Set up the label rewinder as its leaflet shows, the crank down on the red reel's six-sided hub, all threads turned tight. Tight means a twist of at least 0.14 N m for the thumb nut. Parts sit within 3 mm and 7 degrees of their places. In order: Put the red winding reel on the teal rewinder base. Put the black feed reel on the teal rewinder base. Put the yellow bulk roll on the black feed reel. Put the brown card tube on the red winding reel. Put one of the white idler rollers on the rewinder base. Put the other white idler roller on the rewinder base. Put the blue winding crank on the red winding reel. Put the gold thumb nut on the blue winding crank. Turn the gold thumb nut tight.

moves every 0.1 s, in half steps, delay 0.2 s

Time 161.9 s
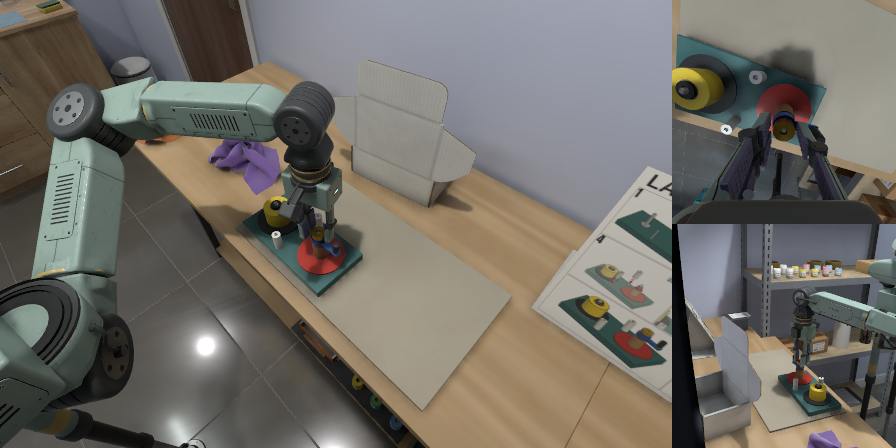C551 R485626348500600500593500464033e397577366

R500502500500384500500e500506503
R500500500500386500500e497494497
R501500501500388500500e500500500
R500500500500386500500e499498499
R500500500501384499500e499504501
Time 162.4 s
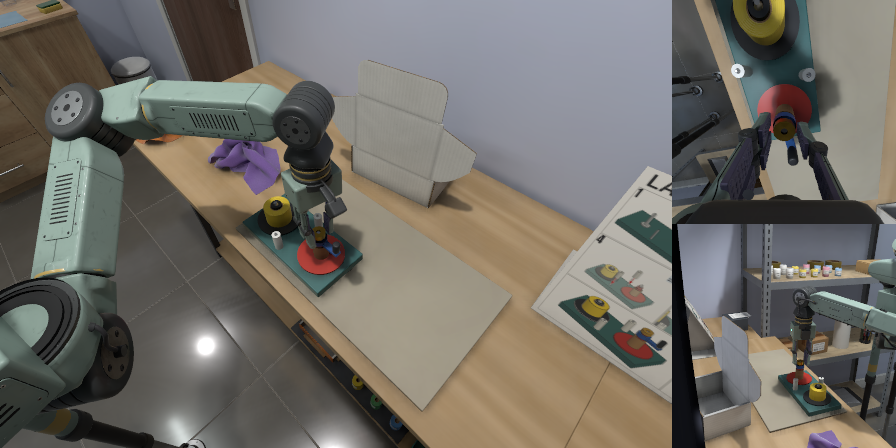C551 R485626348500600500579500562033e397577366

R500500500501384499500e501504501
R500500500500388500500e500500500
R500500500500384500500e503506503
R500500500500386500500e500494497
R500500500500388500500e500498500
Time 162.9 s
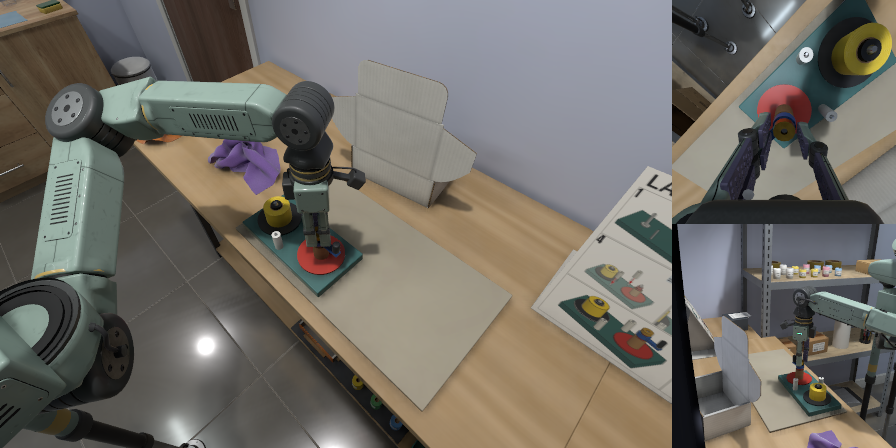C551 R485626348500600500486500599033e397577366

R500500500500384500500e499496499
R500500500500386500500e501504501
R500500500500386500500e500506503
R500498500500386500500e499498499
R500500500500394500486e497492497
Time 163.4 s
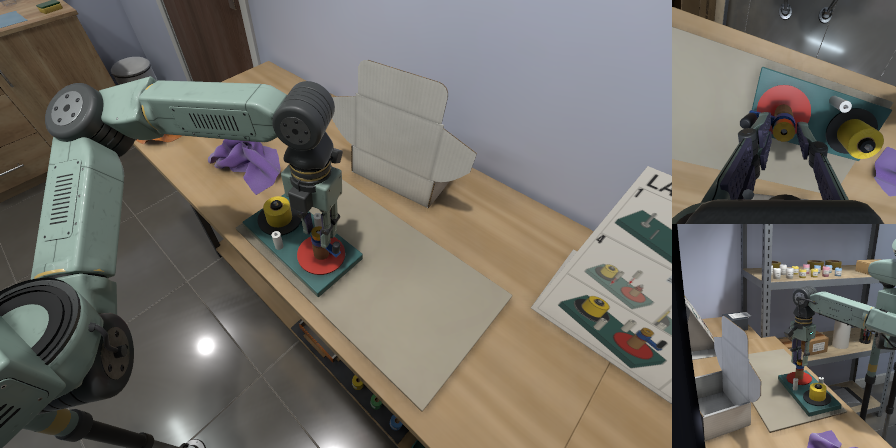C551 R485626348500600500408500538033e397577366

R500500500500438500500
R500500500500492500500
R500500500500550500500e506528511
R500500500500590500500
R500500500500606500500
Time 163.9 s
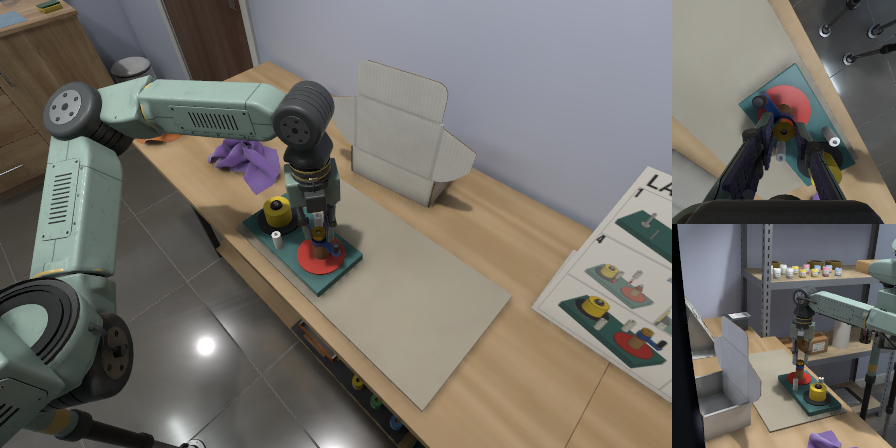C551 R485626348500600500401500487026e397577366

R500500500500610500492
R500500500500612500500e504518507
R500500500500612500500e501504501
R500500500500612500500e499496499
R500500500499608501500e501502501
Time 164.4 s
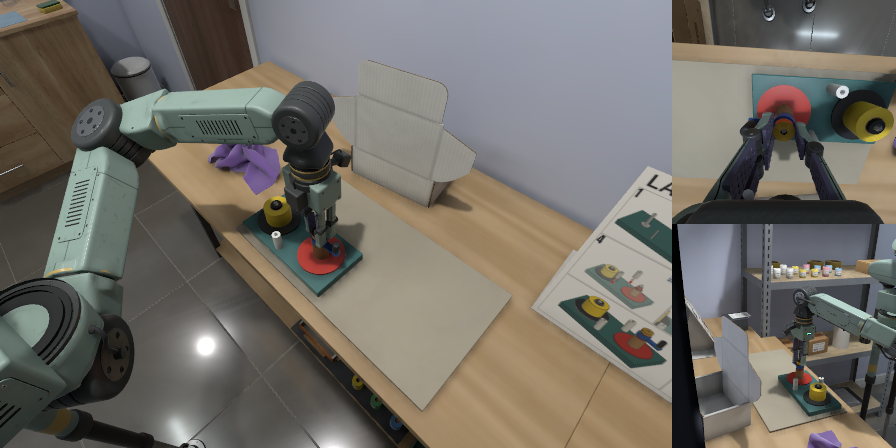C551 R485626348500600500434500575026e400586369

R500500500500608500500e499496499
R500500500500610500500e500502500
R500500500500612500500e501498499
R500500500500612500500e501504501
R500500500500610500500e501496499
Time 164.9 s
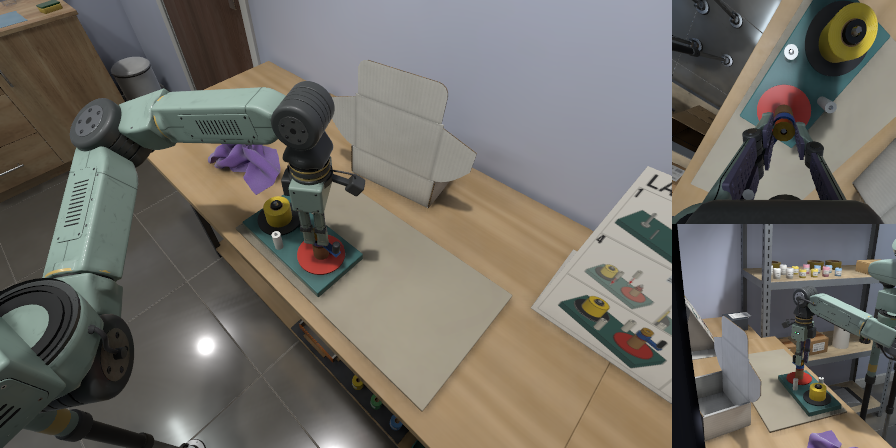C551 R485626348500600500527500596026e399586369

R500500500499610501500e503500500
R500500500500610500500e499496499
R500500500500612500500e501504501
R500500500500610500500e501496499
R500500500500610500500e503502500
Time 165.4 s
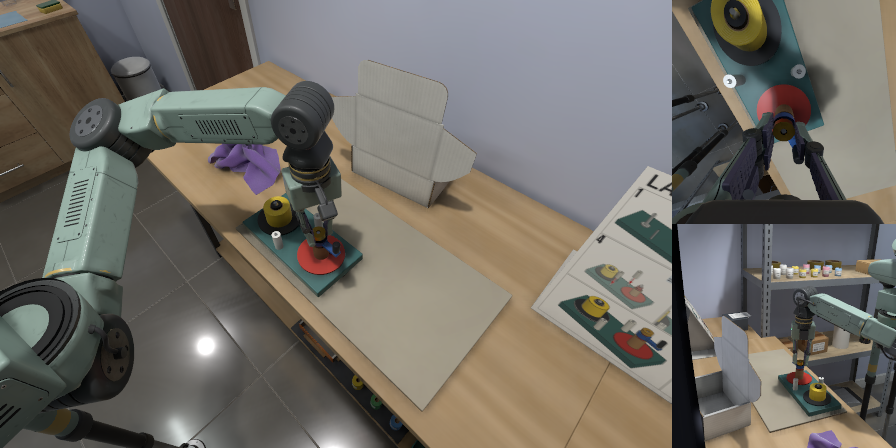C551 R485626348500600500596500528026e399586369

R500500500500612500500e501496499
R500500500500610500500e501502501
R500500500500612500500e501496499
R501500501500614500500e503502500
R501500501501616501500e501496499
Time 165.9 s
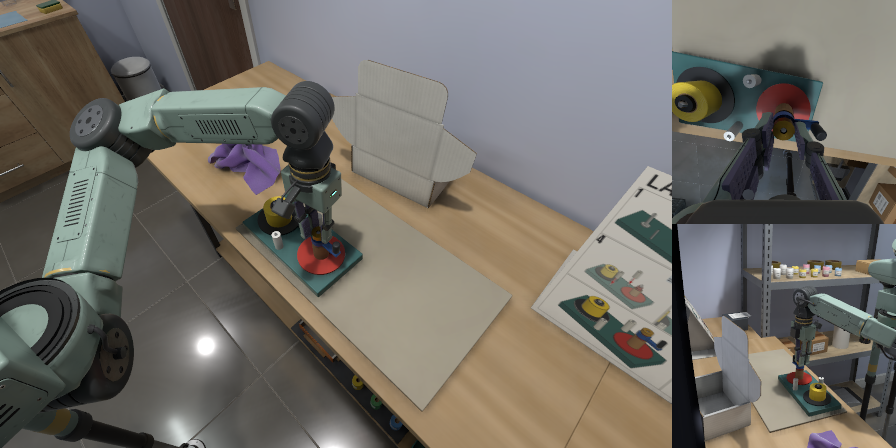C551 R485626348500600499577500436027e399586369

R500500500501608499500
R500500500501580499500
R500500500500552500500
R500500500500526500500
R501500501500516500500
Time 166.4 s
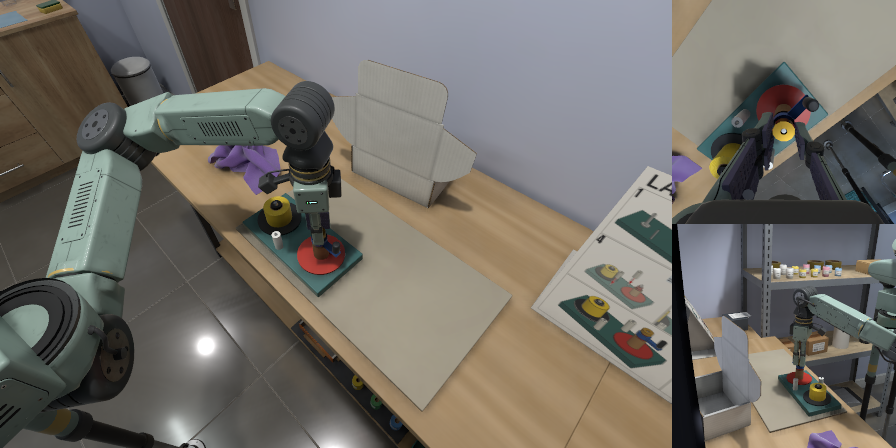C551 R485626348500600500500500400026e400588370

hold
hold
R500500500500500500510
R500500500500500500507
hold
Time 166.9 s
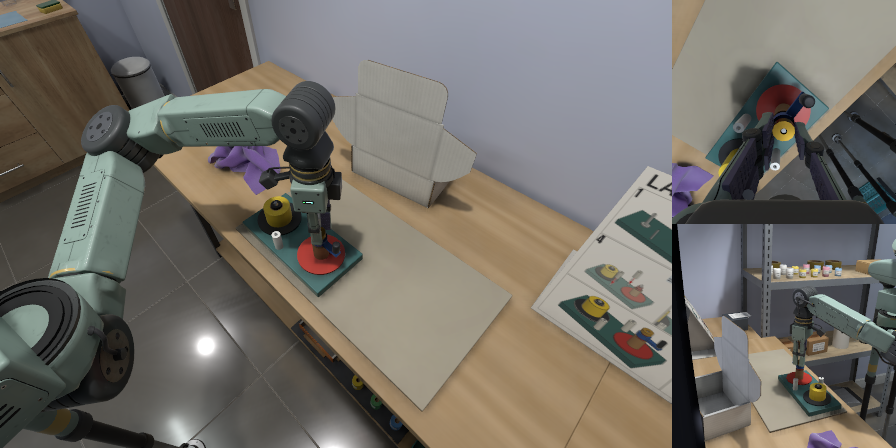C551 R485626348500600500490500401026e401590371

hold
R500498500
R500484500
R500464500500500500540
R497442494500500500540e503462489
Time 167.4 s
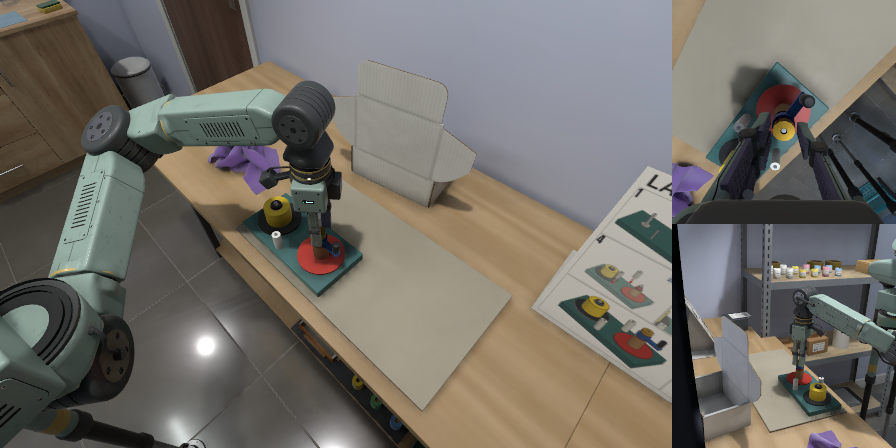C551 R485626348500600500490500401033e401590371

R491428486500500500540
R480430469500500500540
R471442455500500500535
R471458455
R478474465
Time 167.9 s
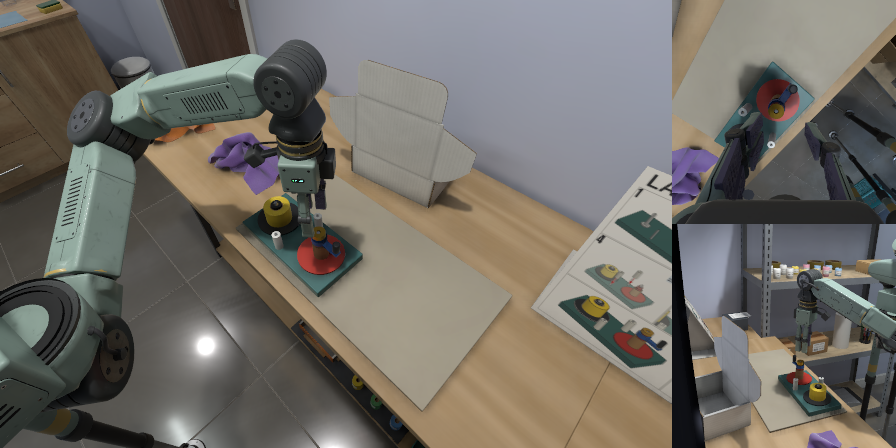C551 R482610344500600500490500401058e401582368

R488488480
hold
R500500500
hold
hold
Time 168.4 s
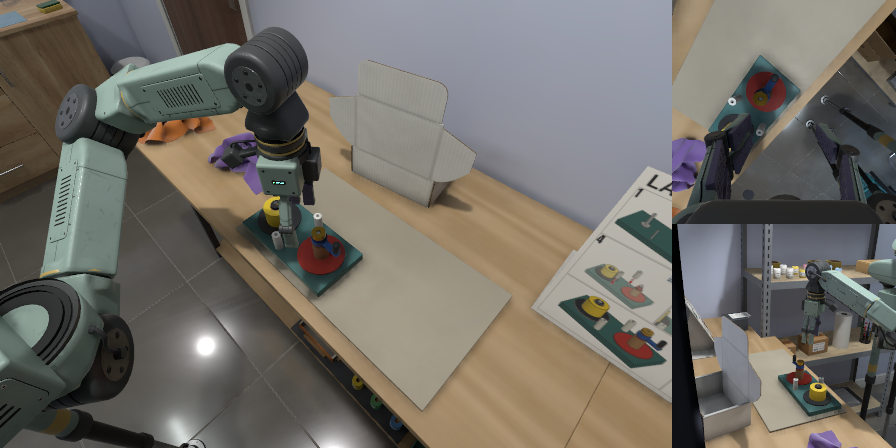C551 R478605338500600500490500401080e399578366

R503506506500486500460
R507512513500470500460
R509512514500448500460
R507510510500428500463e481464482
R506508508500418500500e479456476
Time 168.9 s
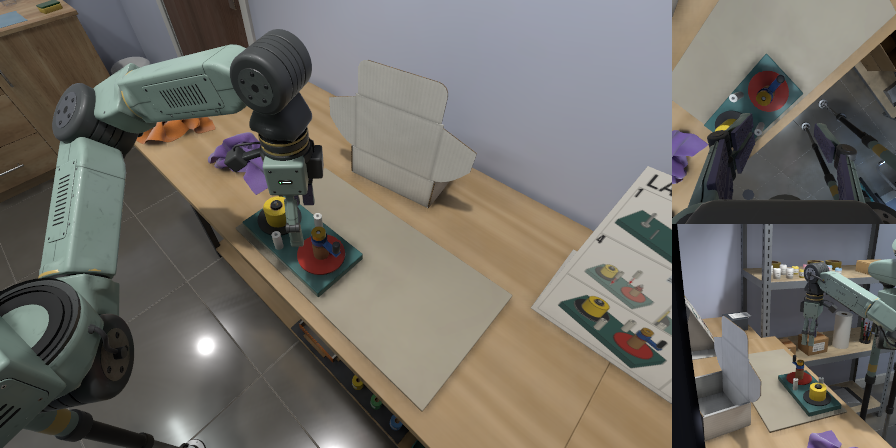C551 R479607339500600500505500400073e399577366

R504510510500414500500e487474485
R506510508501416499500e494492494
R506510508501418499500e500504503
R506508508500418500500e501502501
R506508508500416500500e501504501
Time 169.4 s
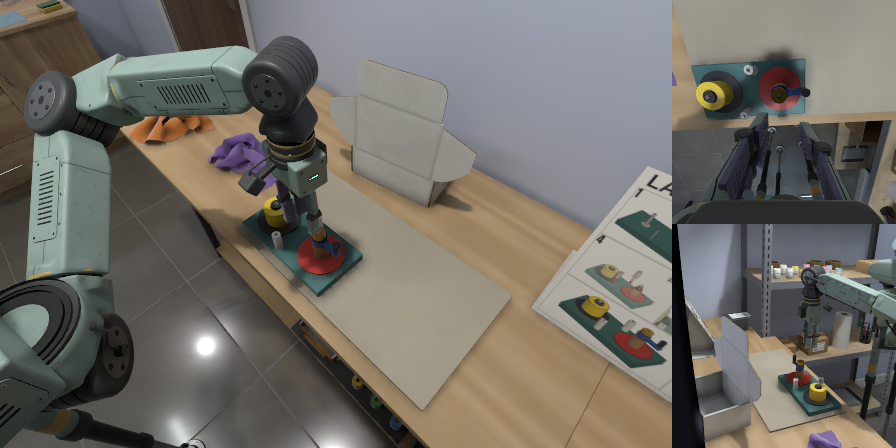C551 R481609342500600500571500429039e396570362

R506508508500416500500e501504501
R504510507500418500500e503514508
R504510507500416500500e501506504
R506510508500416500500e503510506
R506508508501418499500e499498499
